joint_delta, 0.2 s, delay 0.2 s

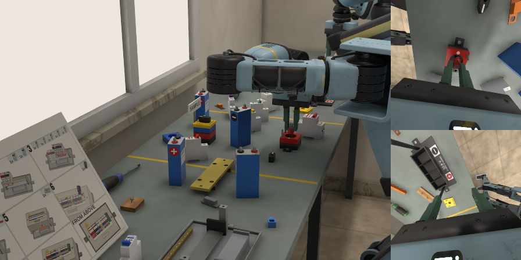R joints 138 80 -93 117 -77 105 -51, 393 -411 1062, 0 1 -100, -100 0 0, 73. L joints 117 32 -95 134 -94 83 26, 331 83 928, 2 -7 -100, 97 25 1, 16. Torso joints 418. Base. Camera -373 1483 1470, 58 -75 -34, -80 -60 -2

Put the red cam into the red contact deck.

R500500500500500500499500 L494501498498492495498485
